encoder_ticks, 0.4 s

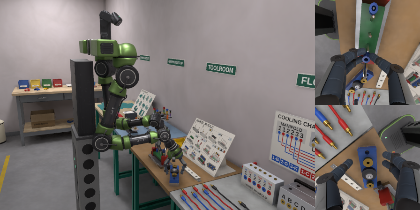R joints 13 -27 125 -12 -59 -161, 344 -304 939, 1 0 -100, -86 50 0, 69, tips 0 -44 145, 12 42 147, -12 43 147. L joints -46 -2 108 -29 -78 -133, 403 -41 960, -1 0 -100, 100 4 -1, 9, tips 0 12 145, 12 -12 145, -12 -15 146. Torso joints 762. Base. Camera -322 -1433 1660, 42 87 -24, 90 -43 2
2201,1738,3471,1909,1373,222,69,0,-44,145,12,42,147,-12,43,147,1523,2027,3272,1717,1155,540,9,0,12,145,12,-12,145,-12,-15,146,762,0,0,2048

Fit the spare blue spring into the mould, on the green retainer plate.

2201,1738,3471,1909,1373,222,70,0,-45,145,12,43,147,-12,43,147,1523,2020,3219,1708,1208,573,0,0,9,143,12,-12,145,-12,-9,145,762,0,0,2048
